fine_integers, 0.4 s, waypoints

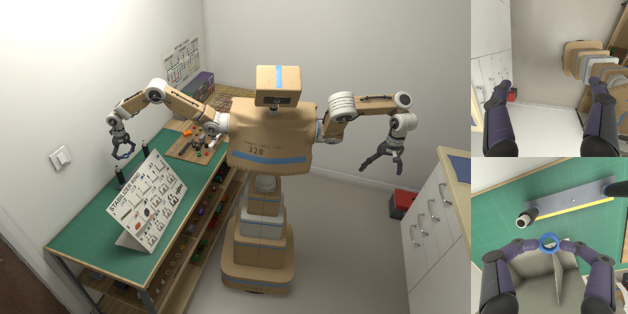R 84 -751 201, 3 -1 -100, -85 52 -3, 29, tips 0 -24 130, 0 22 130. L 223 454 384, 0 0 -100, 0 -100 0, 126, tips 0 75 146, 0 -74 147. Base. Camera 1133 -35 1164, -76 -9 -65, -13 99 1
8418,-75132,20056,-15284,27191,-375,2940,0,-2371,12974,0,2229,13001,22288,45421,38408,31411,-7,-39,12610,0,7454,14603,0,-7407,14654,0,0,0

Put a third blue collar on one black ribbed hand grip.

12432,-79634,18922,-11276,29130,-901,1469,0,-2111,12794,0,1785,12847,22296,45446,38403,31417,-2,-33,12610,0,7454,14603,0,-7407,14654,-4,-3,3
